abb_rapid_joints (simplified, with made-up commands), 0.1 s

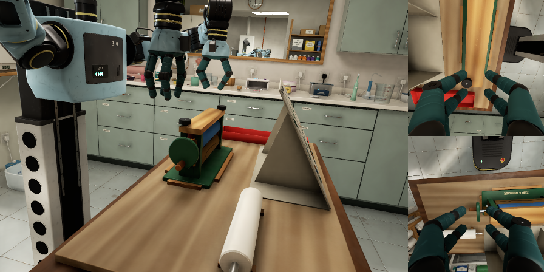R joints 137 50 -118 113 -60 88 148, 408 -193 255, -1 -1 -100, 4 100 -1, 33, tips 19 -24 131, 19 26 131, -19 26 131, -19 -26 131. L joints 103 30 -82 96 -77 103 -107, 452 84 254, 0 0 -100, -100 -9 0, 30, tips 19 23 131, 19 -23 131, -19 -23 131, -19 23 131. Torso joints 652. Base. Camera 667 -779 340, -25 93 -28, 96 28 6
T_ROB_R: MoveAbsJ [136.7,49.5,-118.4,113.3,-60.1,88.3,148.0], v10, fine, tool0;
T_ROB_R: g_MoveTo 33.3;
T_ROB_R: Set_thumb [18.6,-24.0,131.3];
T_ROB_R: Set_index [18.6,25.5,131.5];
T_ROB_R: Set_middle [-18.6,25.5,131.5];
T_ROB_R: Set_ring [-18.6,-25.5,131.5];
T_ROB_L: MoveAbsJ [103.0,29.8,-82.0,95.8,-77.2,103.1,-106.7], v10, fine, tool0;
T_ROB_L: g_MoveTo 29.9;
T_ROB_L: Set_thumb [18.6,23.2,131.0];
T_ROB_L: Set_index [18.6,-23.0,131.2];
T_ROB_L: Set_middle [-18.6,-23.0,131.2];
T_ROB_L: Set_ring [-18.6,23.0,131.2];
Set_torso [652.4];
Set_base [0.0,0.0,0.0];

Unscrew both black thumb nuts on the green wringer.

T_ROB_R: MoveAbsJ [134.5,41.7,-116.5,107.9,-58.1,86.0,150.7], v400, fine, tool0;
T_ROB_R: g_MoveTo 28.1;
T_ROB_R: Set_thumb [18.6,-23.0,131.3];
T_ROB_R: Set_index [18.6,24.5,131.5];
T_ROB_R: Set_middle [-18.6,24.5,131.5];
T_ROB_R: Set_ring [-18.6,-24.5,131.5];
T_ROB_L: MoveAbsJ [104.3,32.5,-83.2,94.7,-76.7,103.3,-132.4], v150, fine, tool0;
T_ROB_L: g_MoveTo 30.4;
T_ROB_L: Set_thumb [18.6,23.3,131.0];
T_ROB_L: Set_index [18.6,-23.3,131.3];
T_ROB_L: Set_middle [-18.6,-23.3,131.3];
T_ROB_L: Set_ring [-18.6,23.4,131.3];
Set_torso [653.4];
